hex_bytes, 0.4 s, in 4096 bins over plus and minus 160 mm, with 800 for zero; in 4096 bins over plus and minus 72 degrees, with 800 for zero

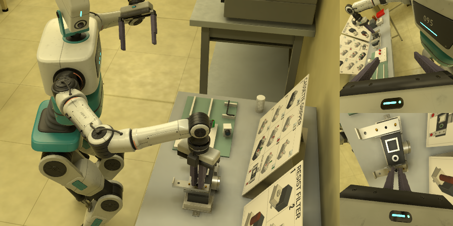R 73 1178 1016, 0 100 0, 84 0 -54, 14. L -144 1008 1607, 5 63 -77, -93 32 20, 128. Base. Camera 1269, -1 65 76, 100 2 0

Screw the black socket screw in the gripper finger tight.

7FC7FD8017FF806280E4C800800800800800800000800800800
